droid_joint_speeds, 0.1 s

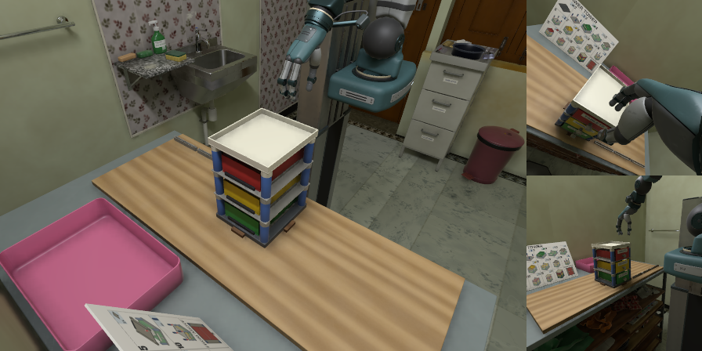R joints 98 -13 139 18 0, 23 -381 1178, 0 0 -100, -14 -99 0, 51, tips 15 14 125, 24 80 125, 6 81 126. Torso joints 739. Base. Camera 391 -991 1486, -48 62 -63, 78 62 2

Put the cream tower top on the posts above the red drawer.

done
